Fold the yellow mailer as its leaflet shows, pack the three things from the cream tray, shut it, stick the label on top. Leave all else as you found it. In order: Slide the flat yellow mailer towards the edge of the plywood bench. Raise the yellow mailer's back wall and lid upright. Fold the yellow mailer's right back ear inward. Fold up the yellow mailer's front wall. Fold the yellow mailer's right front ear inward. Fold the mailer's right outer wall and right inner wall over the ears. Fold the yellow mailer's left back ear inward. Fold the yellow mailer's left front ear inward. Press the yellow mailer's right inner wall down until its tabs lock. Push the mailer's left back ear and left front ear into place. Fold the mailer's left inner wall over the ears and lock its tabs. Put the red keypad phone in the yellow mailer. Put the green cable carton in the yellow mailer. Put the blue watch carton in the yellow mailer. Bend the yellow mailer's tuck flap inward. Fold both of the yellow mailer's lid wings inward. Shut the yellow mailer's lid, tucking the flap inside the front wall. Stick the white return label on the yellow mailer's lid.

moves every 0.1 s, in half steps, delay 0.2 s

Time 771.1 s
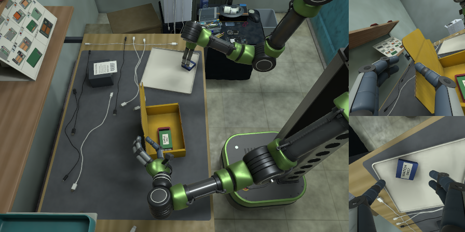C559 R519753484490600503464499407090t500446646i512554647m488554647e600719451 L472713347450494586563565541033t500526645i512475647m488476647e571700319

R500546502494528492500t500505500i500496500m500496500
R500534502494528492500t500505500i500496500m500496500
R502526504494526492500t500505500i500496500m500496500
R502514502496518494500t500505500i500496500m500496500
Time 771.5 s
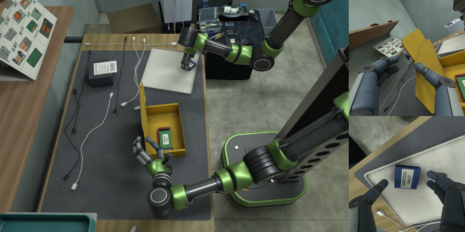C559 R519763484495600501453498412081t500451646i512550647m488550647e598718452 L472713347450494586563565541033t500526645i512475647m488476647e571700319

Rt500505500i500495500m500496500
Rt500505500i500495500m500496500
Rt500505500i500495500m500496500
Rt500505500i500495500m500495500
